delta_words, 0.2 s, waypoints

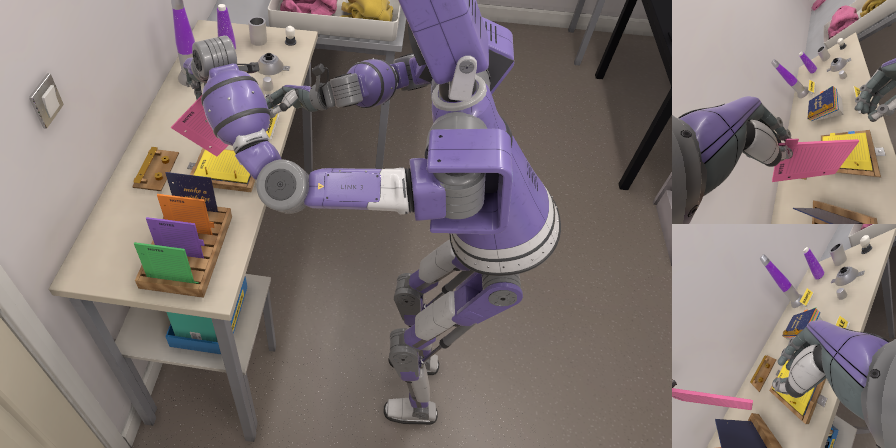R -165 959 1166, -84 34 -41, -32 28 90, 22, tips 15 29 124, 21 65 125, 4 66 125, -12 66 122. L -284 850 1078, -19 98 2, 38 9 -92, 0, tips 14 -39 124, 24 -52 125, 5 -53 125, -10 -43 55. Base. Camera 2012, 1 77 64, 100 -2 0

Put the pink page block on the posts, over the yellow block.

R left 13 up 19 near 21 tipaway 7 ccw 1 tipleft 6t500500500r499500500 L right 0 tipaway 0t506467483i494519491m500517490r500500500 B500500500
